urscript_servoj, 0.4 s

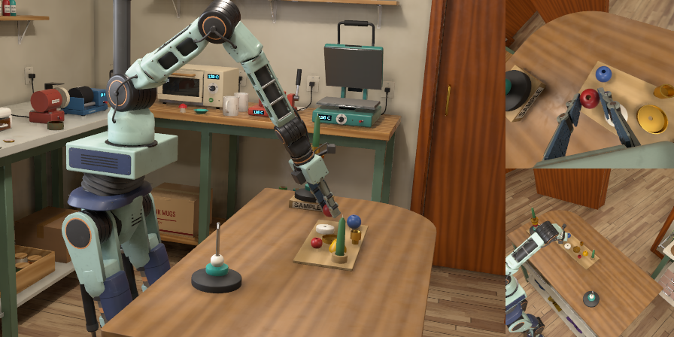R joints 16 50 30 110 -130 -2 -97, 582 176 63, 36 40 -84, 74 -67 0, 39. Torso joints 438. Base. Camera 978 -1677 624, -32 92 -24, 94 33 4
servoj([0.2809, 0.8694, 0.5216, 1.9255, -2.2762, -0.0292, -1.6983])
rq_move(183)
set_torso([0.438])
set_base([0.000, 0.000, 0.0000])

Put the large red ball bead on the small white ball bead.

servoj([0.5025, 0.7350, 0.6600, 2.1163, -2.2059, 0.0937, -1.6448])
rq_move(200)
